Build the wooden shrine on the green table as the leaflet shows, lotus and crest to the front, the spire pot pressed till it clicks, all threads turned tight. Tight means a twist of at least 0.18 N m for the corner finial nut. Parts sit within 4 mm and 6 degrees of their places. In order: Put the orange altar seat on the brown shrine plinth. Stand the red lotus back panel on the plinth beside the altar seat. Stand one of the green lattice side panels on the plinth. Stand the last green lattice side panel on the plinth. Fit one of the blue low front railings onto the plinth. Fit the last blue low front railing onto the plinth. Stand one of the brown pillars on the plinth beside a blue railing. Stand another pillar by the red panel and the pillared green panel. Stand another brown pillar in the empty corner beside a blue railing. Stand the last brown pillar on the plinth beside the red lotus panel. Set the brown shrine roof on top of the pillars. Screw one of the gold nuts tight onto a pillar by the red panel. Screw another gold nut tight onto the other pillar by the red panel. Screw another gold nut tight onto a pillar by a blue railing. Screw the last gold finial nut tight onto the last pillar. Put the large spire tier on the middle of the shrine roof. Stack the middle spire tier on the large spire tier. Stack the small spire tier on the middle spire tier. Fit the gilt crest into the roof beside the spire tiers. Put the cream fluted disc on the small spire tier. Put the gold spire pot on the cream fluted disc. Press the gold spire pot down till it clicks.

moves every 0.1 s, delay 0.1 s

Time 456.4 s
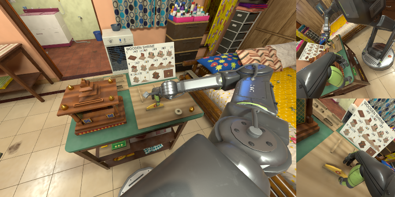C548 R512626356500600501471499596046t515516624i524577625m506577625r490540566l478540559e594558325 L392578260502600500407502463034t515477624i524429625m506429626r490460566l479461560e378538182 E466548

R499518498t500503500i500496500m500497500
R500515499t500503500i500495500m500495500
R500508500i500495500m500495500
Ri500495500m500495500
Rt500501500m500499500
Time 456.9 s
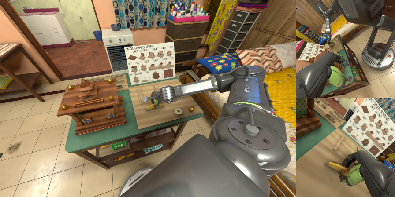C548 R512634356500600500471501596028t515524624i524567626m506568625r490540566l478540559e592560326 L392578260502600500407502463034t515477624i524429625m506429626r490460566l479461560e378538182 E466548

R501499499t501507499i499495499m500496499r500501499
Rt500507500i498497500m498496501r500501498l500500498
Rt499507500i498497500m498496500
Rt500507500i498497500m498496500
Rt501508500i499497500m499494499
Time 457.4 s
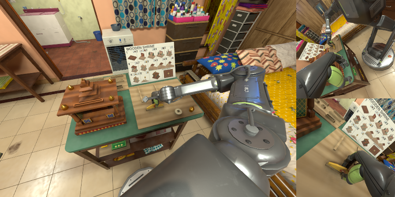C548 R512634356500600500471500596017t515531624i523563625m505564626r490541565l478540558e592560326 L392578260502600500407502463034t515477624i524429625m506429626r490460566l479461560e378538182 E466548

Rt501508499i500496500m500495499
Rt501507499i500496499m500494498l501500500
Rt501505499i500495499m501494498
Rt501508498i499495499m501494497
Rt501511496
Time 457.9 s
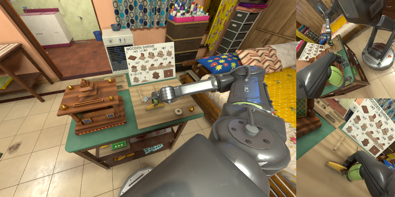C548 R512634356500600500471500596003t516539624i522558625m504557624r490541564l479540557e592560326 L392578260502600500407502463034t515477624i524429625m506429626r490460566l479461560e378538182 E466548

Rt501514495i499495498
Rt500514495i499493498
Rt500514495
Rt500515495i500493498
R500497499
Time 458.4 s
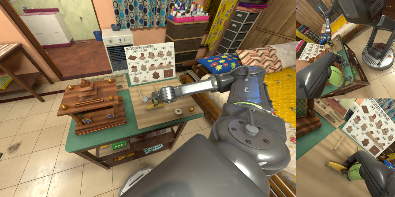C548 R512634356500600500471500596002t516541624i521557625m505557624r490541564l479540557e592560326 L392578260502600500407502463034t515477624i524429625m506429626r490460566l479461560e378538182 E466548

R500488499
R500477498
R496469494
R491467487
R483468477e488491510
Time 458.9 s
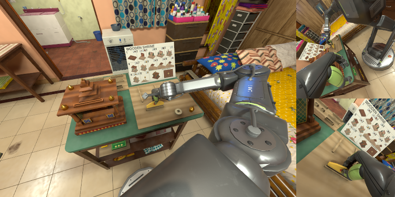C548 R511626355500600500471500596001t516541624i521558626m505558624r490541564l479540557e593558326 L392578260502600500407502463034t515477624i524429625m506429626r490460566l479461560e378538182 E466548

R476471468500499500500
R472473464
R470474462
R469474462
R468473464500499500500
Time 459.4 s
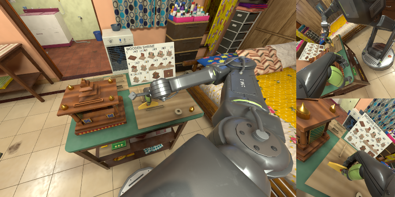C548 R500612341500600500470500596001t516542624i521558626m505558624r490541564l479540557e581555334 L392578260502600500407502463034t515477624i524429625m506429626r490460566l479461560e378538182 E466548

R466473467
R463472471e437480514
R460471476500499500500e439466507
R458470482e445456499
R457470489500499500500e453461494
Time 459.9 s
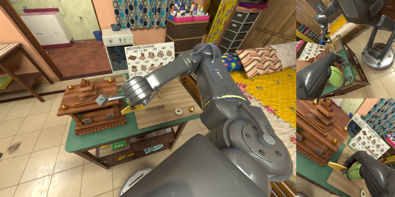C548 R479596322500600501469499595001t516542624i521558626m505558624r490541564l479540557e550545342 L392578260502600500407502463034t515477624i524429625m506429626r490460566l479461560e378538182 E466548

R455470494e459464490
R455472500500499500500e463471488
R455473505
R454473508
R455474510
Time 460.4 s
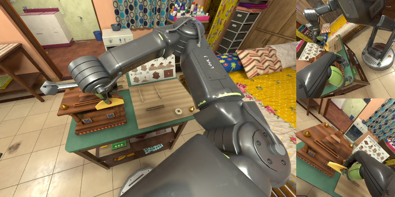C548 R455581320501600501468499595001t516542624i521558626m505558624r490541564l479540557e528528337 L392578260502600500407502463034t515477624i524429625m506429626r490460566l479461560e378538182 E466548

R458476509501499501500
R462480508
R470493507
R479507506
R489515504
